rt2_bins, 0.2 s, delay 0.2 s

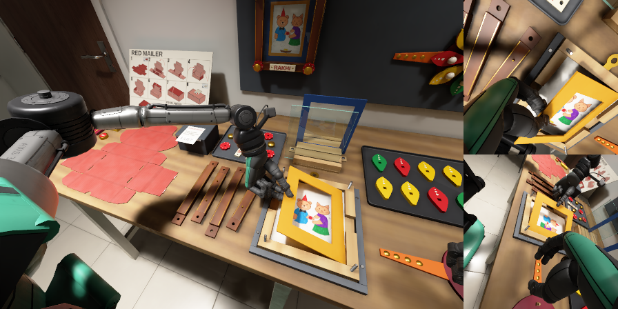R 386 -212 120, 0 0 -100, 17 99 0, 35, tips 15 22 124, 24 72 125, 7 72 125, -10 40 66, -21 39 60. L 450 100 71, -17 -88 -45, 0 -45 89, 0, tips 16 -41 124, 23 -53 125, 8 -52 125, -10 -43 56, -22 -42 51. Base. Head 30 35. Camera 140 44 481, 62 41 -67, 49 -87 -7

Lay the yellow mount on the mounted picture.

0 128 128 128 128 128 128 161 128 128 128 128 128 128 128 128 128 128 128 128 128 128 128 129 130 122 147 130 126 255 127 134 131 128 125 129 128 125 130 128 128 128 128 128 128 128 128 128 128 128
